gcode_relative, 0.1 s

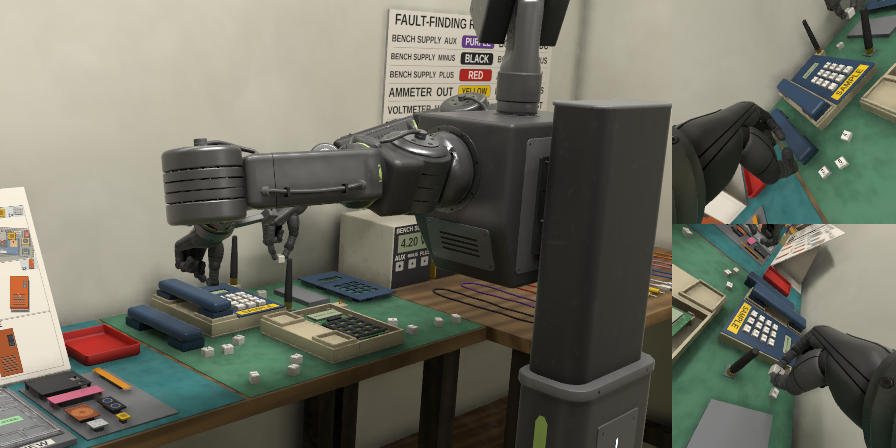R 561 17 103, 1 0 -100, 25 97 0, 2, tips 13 29 104, 13 50 105, 6 37 58, -8 34 51, -18 33 47. L 428 291 115, 0 0 -100, -98 18 0, 5, tips 15 -27 90, 15 -52 92, 5 -37 63, -9 -34 56, -18 -33 51. Base. Camera -717 1120 526, 70 -68 -21, -69 -72 5

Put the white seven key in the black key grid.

T1 G91 G1 X-14.9 Y3.3 Z5.4 A-0.1 B0.0 C5.8 S0.0
